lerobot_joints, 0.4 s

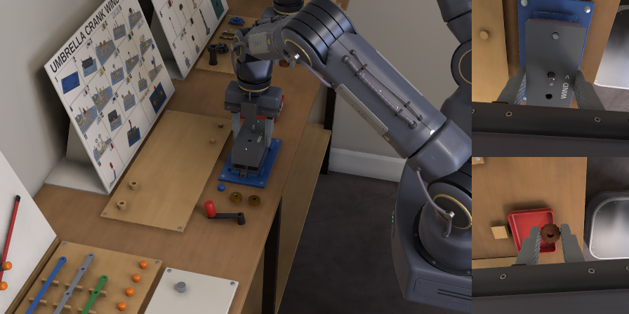R joints 18 32 5 89 -27 56 -91, 494 -353 110, 0 0 -100, -100 -3 0, 26. L joints -27 66 12 70 -33 60 -34, 500 -102 56, 0 0 -100, -100 -4 0, 57. Torso joints 464. Base. Camera 147 1218 1010, 23 -77 -59, -96 -29 1
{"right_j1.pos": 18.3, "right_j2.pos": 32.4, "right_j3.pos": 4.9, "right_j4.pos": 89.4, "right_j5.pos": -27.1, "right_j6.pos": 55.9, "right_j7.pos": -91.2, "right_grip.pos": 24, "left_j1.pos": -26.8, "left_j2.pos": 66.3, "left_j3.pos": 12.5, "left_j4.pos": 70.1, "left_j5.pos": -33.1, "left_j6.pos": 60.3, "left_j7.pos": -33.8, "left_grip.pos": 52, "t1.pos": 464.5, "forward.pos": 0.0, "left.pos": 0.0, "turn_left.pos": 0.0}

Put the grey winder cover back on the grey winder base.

{"right_j1.pos": 18.3, "right_j2.pos": 32.4, "right_j3.pos": 4.9, "right_j4.pos": 89.4, "right_j5.pos": -27.1, "right_j6.pos": 55.9, "right_j7.pos": -91.2, "right_grip.pos": 15, "left_j1.pos": -26.7, "left_j2.pos": 67.1, "left_j3.pos": 12.2, "left_j4.pos": 70.1, "left_j5.pos": -33.4, "left_j6.pos": 59.4, "left_j7.pos": -33.7, "left_grip.pos": 44, "t1.pos": 464.5, "forward.pos": 0.1, "left.pos": -0.1, "turn_left.pos": 0.0}
